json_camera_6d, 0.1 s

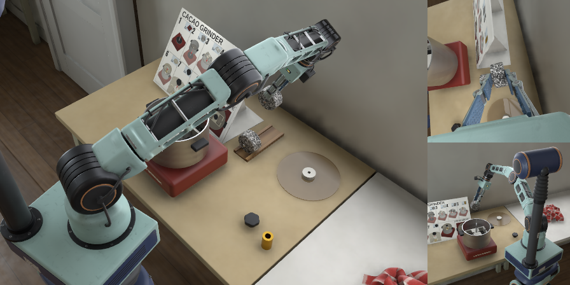R 187 -162 1449, -34 39 86, 70 -51 50, 35. Base. Camera 1160, 0 -69 -73
{"arm": {"position": [0.187, -0.162, 1.449], "rotation": [-0.632, -0.769, 0.099, 0.699, -0.509, 0.502], "gripper": 0.035}, "base": [0.000, 0.000, 0.000]}

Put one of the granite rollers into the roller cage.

{"arm": {"position": [0.163, -0.191, 1.411], "rotation": [-0.695, -0.718, 0.043, 0.613, -0.560, 0.557], "gripper": 0.000}, "base": [0.000, 0.000, 0.000]}
